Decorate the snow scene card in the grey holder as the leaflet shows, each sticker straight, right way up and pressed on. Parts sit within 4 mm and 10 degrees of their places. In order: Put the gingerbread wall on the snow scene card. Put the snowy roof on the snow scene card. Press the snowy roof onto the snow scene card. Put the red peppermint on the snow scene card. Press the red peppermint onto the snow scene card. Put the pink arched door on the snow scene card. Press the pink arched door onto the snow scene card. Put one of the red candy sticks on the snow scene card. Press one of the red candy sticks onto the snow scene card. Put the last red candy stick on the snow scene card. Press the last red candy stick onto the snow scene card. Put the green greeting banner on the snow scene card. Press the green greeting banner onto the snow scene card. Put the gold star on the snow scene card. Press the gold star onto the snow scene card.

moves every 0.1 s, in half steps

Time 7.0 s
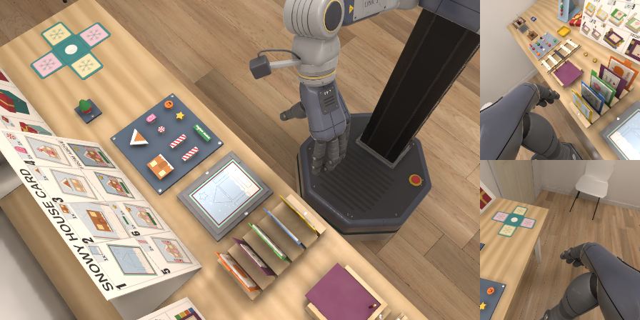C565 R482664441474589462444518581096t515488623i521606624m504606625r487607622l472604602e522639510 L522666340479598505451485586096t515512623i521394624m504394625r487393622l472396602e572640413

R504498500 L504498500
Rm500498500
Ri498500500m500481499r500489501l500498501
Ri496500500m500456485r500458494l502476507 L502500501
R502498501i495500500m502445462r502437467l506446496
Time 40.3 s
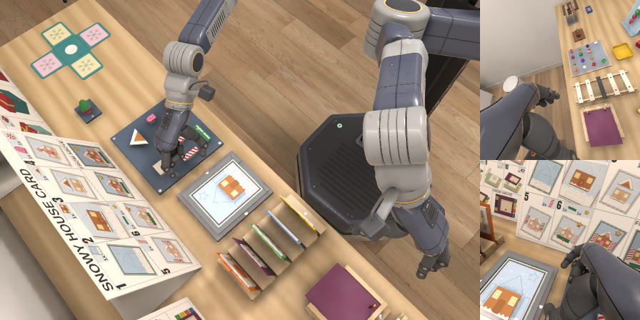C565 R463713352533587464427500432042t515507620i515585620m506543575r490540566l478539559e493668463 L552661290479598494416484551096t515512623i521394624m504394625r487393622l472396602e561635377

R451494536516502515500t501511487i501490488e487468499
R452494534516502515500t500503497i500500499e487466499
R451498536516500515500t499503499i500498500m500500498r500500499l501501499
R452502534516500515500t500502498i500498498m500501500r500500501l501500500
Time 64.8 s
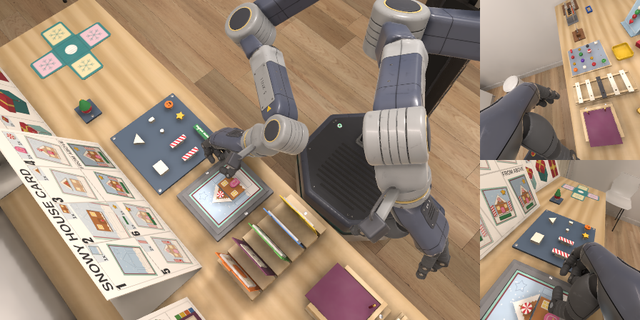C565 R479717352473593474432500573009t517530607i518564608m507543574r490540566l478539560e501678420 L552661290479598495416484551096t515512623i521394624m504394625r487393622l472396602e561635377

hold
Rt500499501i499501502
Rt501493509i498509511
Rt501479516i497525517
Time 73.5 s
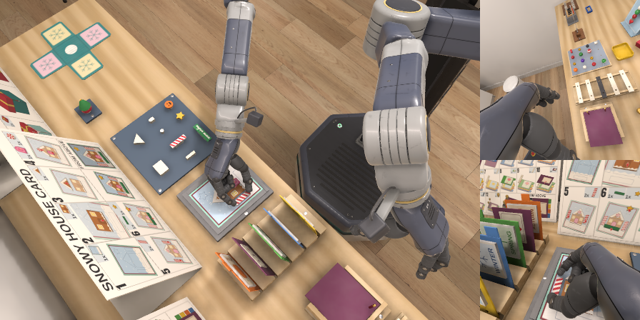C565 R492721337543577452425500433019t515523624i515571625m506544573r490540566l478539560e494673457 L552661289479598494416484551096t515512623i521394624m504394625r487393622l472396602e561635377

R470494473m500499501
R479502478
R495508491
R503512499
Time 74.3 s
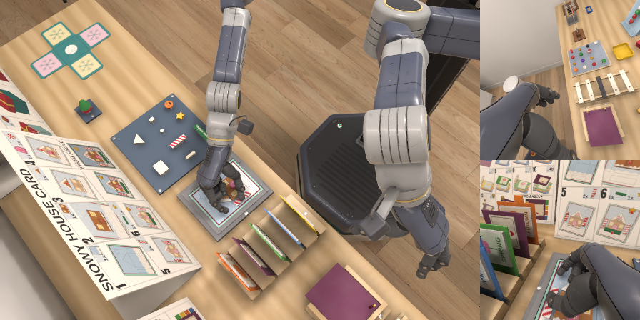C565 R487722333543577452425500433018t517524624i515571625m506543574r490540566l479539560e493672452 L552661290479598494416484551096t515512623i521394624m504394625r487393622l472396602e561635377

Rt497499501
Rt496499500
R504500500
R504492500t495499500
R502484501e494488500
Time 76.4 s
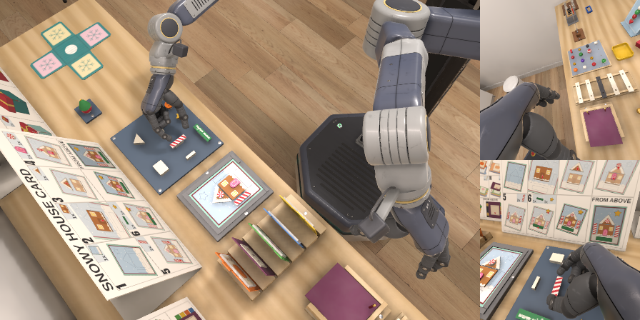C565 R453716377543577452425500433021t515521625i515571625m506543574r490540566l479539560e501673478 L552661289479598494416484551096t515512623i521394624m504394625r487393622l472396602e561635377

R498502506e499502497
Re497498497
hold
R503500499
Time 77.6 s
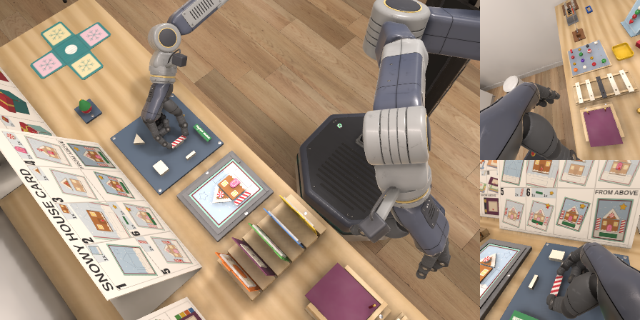C565 R453721374543576452426500433021t515521625i515571625m506543574r490540566l479539560e501676475 L552661290479598494416484551096t515512623i521394624m504394625r487393622l472396602e561635377

Rt500506500i499496500
R504498500t500506500i500496500
Rt500505500i500495500
Rt500500499i500495500
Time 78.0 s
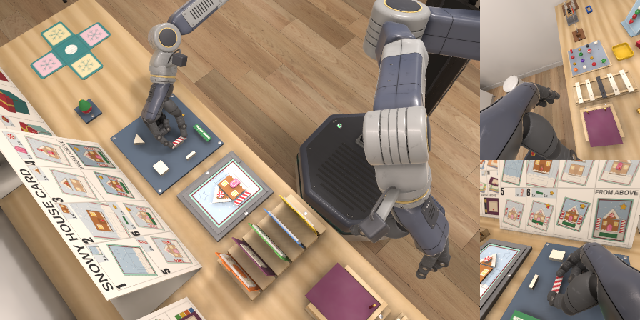C565 R453721374543576452426500433014t515526625i515568626m506543574r490540566l479539560e501676475 L552661290479598494416484551096t515512623i521394624m504394625r487393622l472396602e561635377

Rt500502500i500499500
Rt500506499i501495499r500501499
Rt500511498i501491498m500500497r500500497l501500497
Rt501513497i502488497
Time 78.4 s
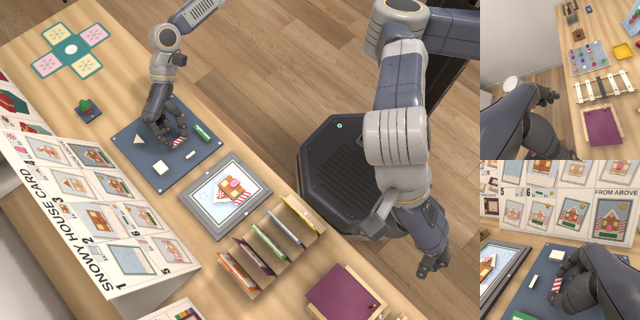C565 R453721375543576452426500433014t515526625i515568626m506543572r490540564l479539558e501676475 L552661290479598494416484551096t515512623i521394624m504394625r487393622l472396602e561635377

R503494499t500511497i501490497m500500497r500500497
R505488498t500507498i500493498m500500497r500500497l501500497
R513482490t500506498i500495498m500500497
R525480482m500500497r500501498l500501498e494486504
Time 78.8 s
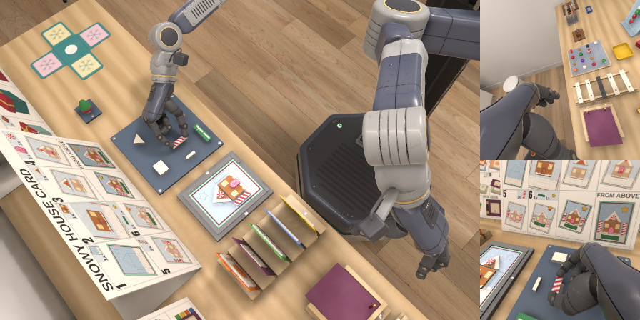C565 R454719373544576452426500433014t515526624i515568625m506543569r490540561l479539555e501675475 L552661289479598494416484551096t515512623i521394624m504394625r487393622l472396602e561635377

R544480466e490482503
R560482449m500501498r500501499
R569488442
R569494442
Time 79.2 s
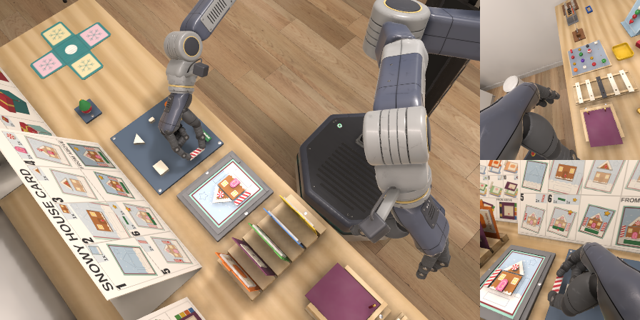C565 R467716362543576452426500433015t515526624i515568625m506544566r490541560l479540554e499672475 L552661289479598494416484551096t515512623i521394624m504394625r487393622l472396602e561635377

R565500446e483486478
R558508452e482484475
R548512461e488494476
R535514471
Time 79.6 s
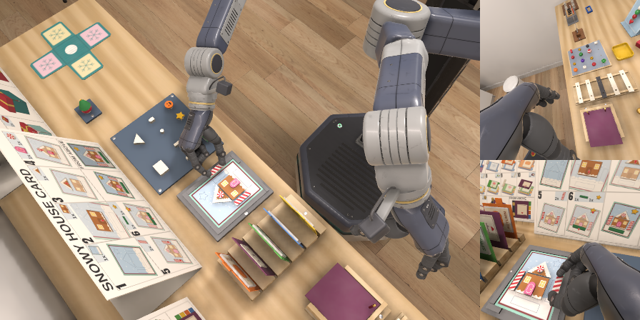C565 R478718352543576452426500433015t515526624i515568625m506544566r490541560l479540554e496669471 L552661289479598494416484551096t515512623i521394624m504394625r487393622l472396602e561635377

R521510485
hold
hold
hold
R502506501
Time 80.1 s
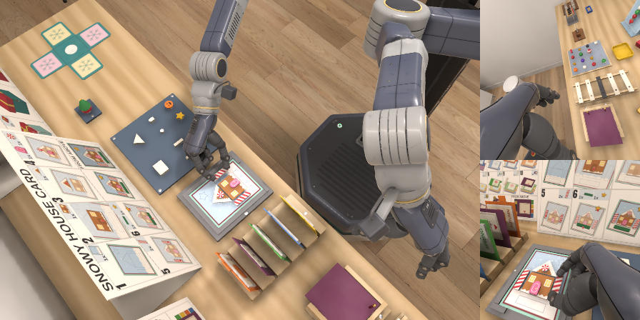C565 R480719351543576452426500433015t515526624i515568625m506544566r490541560l479540554e496670469 L552661290479598494416484551096t515512623i521394624m504394625r487393622l472396602e561635377

R503512499
R504512500
R504510502i501494499m500500501r500501500
Rt500504499i500496499m500500502r500500501l500500501
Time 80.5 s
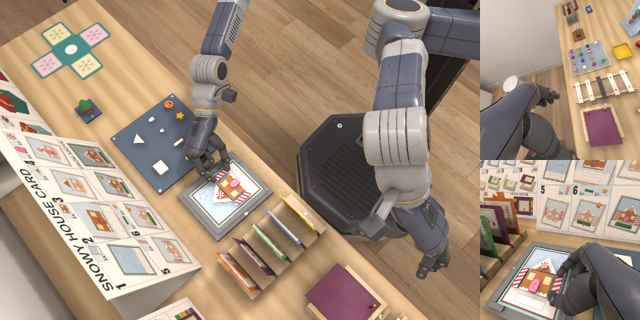C565 R480722351543576452426500433015t515526624i515568625m506544566r490541560l479540554e496672469 L552661289479598495416484551096t515512623i521394624m504394625r487393622l472396602e561635377

Rt500499500i501500500m500501503r500500503l500500503
Rt500496500i500502500m500499506r500500504l500500503
Ri500503500m500499506l500500503
Rm500499504r500500502
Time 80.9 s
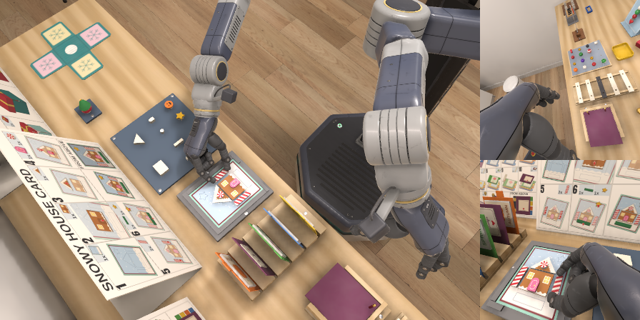C565 R479722351543576452426500433018t515524624i515570625m506543572r490541564l478540557e497672469 L552661290479598494416484551096t515512623i521394624m504394625r487393622l472396602e561635377

R503496499m500500502r500500502
R503490499l500499501
R501484498r500499501
R483486484r500499501
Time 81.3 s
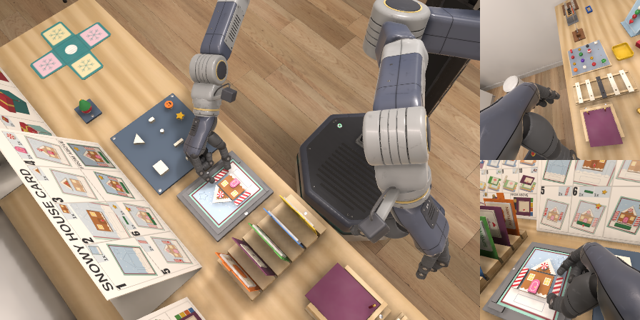C565 R479721351543576452426500433020t515523624i515572625m506543574r490541565l478540559e496671469 L552661289479598494416484551096t515512623i521394624m504394625r487393622l472396602e561635377

R469494470l501500501
R477504478
R492510493
R500510500499502502500
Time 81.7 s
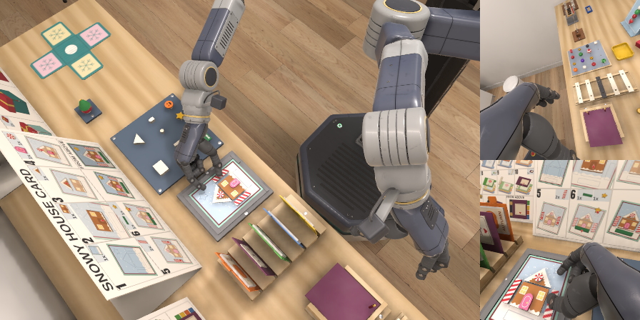C565 R474721347544576452426500433020t515523624i515572625m506543574r490540566l479539560e495672464 L552661289479598495416484551096t515512623i521394624m504394625r487393622l472396602e561635377

R504508502e498500495
R504506502
hold
hold
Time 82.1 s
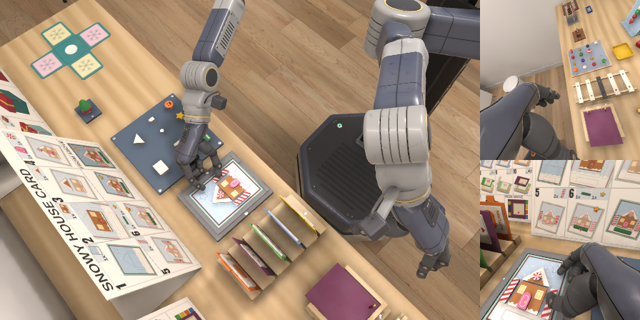C565 R474722347543576452425500433019t517523624i515572625m506543574r490540566l479539560e495672464 L552661290479598494416484551096t515512623i521394624m504394625r487393622l472396602e561635377

Rt497499500
hold
R507498499t496499501
R506492500
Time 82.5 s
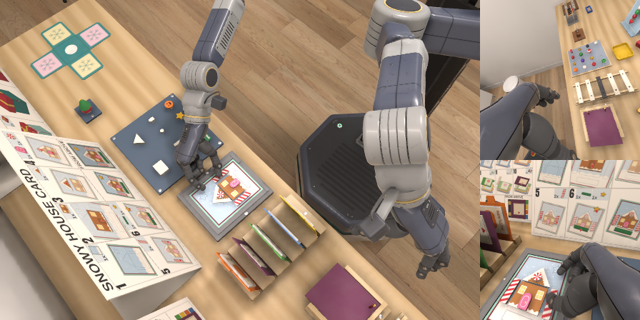C565 R474722347543576452426500433019t515523624i515572625m506543574r490540566l479539560e495672464 L552661290479598494416484551096t515512623i521394624m504394625r487393622l472396602e561635377

R504484500
R502478501500502500500t499495500i500504500
R503476508500516500500t501492499i500507500
R505478515502528501500
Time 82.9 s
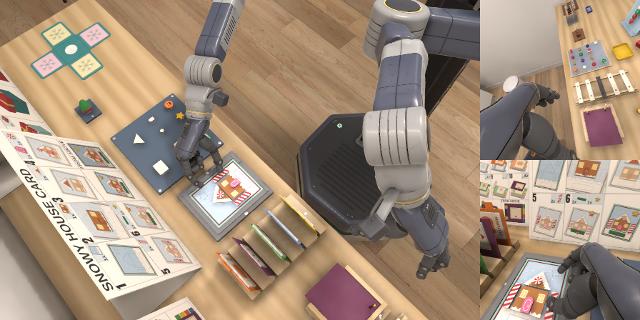C565 R474718348539577449421500439028t514517624i515577625m506543574r490540566l479539560e494669465 L552661289479598495416484551096t515512623i521394624m504394625r487393622l472396602e561635377

R506478522500534500500i500504500
R507478526498536499500t501499500e523528529
R505482530500536500500e532548522
R503484529500536500500e537556515
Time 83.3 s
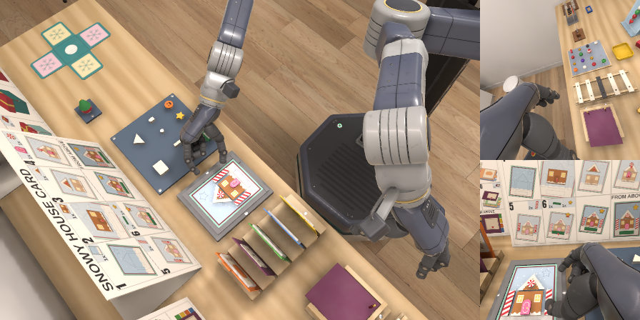C565 R474714354524577441407500462032t515514624i515579625m506543574r490540566l479539560e498673472 L552661290479598494416484551096t515512623i521394624m504394625r487393622l472396602e561635377

R501488529500536500500e537554509
R501490529500536500500e536550502
R504492528502536501500e532546496
R504494528502536501500e530542490
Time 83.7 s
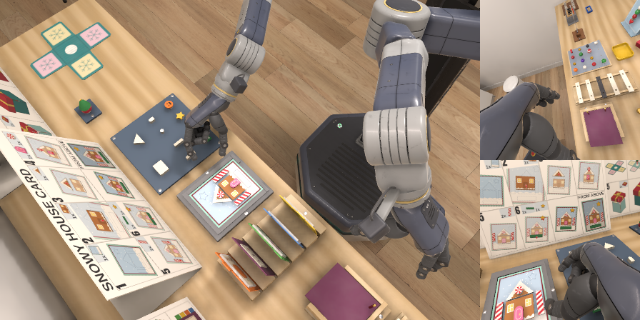C565 R474712359509577436401500486032t515514624i515579625m506543574r490540566l479539560e506684473 L552661290479598495416484551096t515512623i521394624m504394625r487393622l472396602e561635377

R504496528500536500500e529538488
R504496528500536500500e525534486
R504498528502536501500e520530482
R504500528502534501500e517526479
